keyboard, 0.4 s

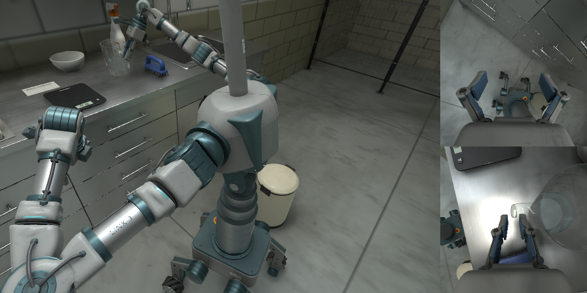R -406 420 1142, -43 84 -33, -60 1 80, 22. L -393 517 516, -32 90 29, 20 -24 95, 96. Base. Camera 1441, 3 63 77, 100 -5 0

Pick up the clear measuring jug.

R> a15 f30 s11
